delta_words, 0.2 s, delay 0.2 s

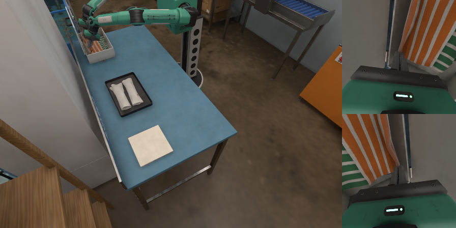R -772 865 1514, -45 86 -24, -75 -51 -42, 2. L -671 863 1332, -45 86 -24, 76 51 41, 2. Base. Camera 967, -1 80 60, 100 1 0

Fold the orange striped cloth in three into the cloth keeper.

R right 19 down 14 away 11 tipaway 2 tipright 4 close 2 L right 19 down 15 away 11 tipaway 2 tipright 4 open 3 B500500500
